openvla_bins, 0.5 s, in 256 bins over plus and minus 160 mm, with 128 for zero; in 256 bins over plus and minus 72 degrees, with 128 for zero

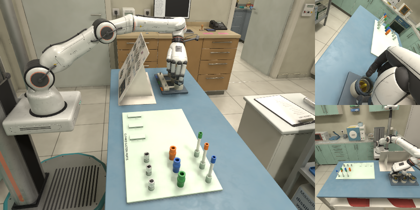R 122 -146 1153, -5 86 51, -2 51 -86, 37, tips 21 27 176, 22 108 178, 9 63 97, -14 58 86, -31 57 79. Base. Camera 541, 4 -85 -52

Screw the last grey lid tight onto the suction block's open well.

128 128 128 130 88 104 68 128 128 128 128 127 128 128 127 131 128 128 129 129 127 133 128 128 128
